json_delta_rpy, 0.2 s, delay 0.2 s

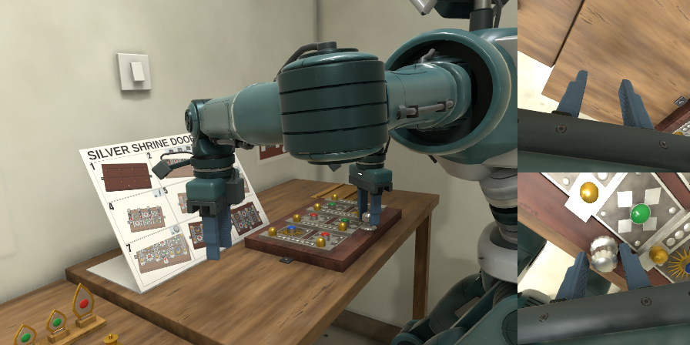R 236 0 57, 1 0 -100, 81 -59 0, 39. L 330 410 113, 0 0 -100, 34 -94 0, 40. Base. Camera -88 834 359, 60 -77 -21, -80 -60 -5

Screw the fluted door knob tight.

{"right": {"rotation": {"roll": -0.2, "pitch": -0.1, "yaw": 3.3}}}
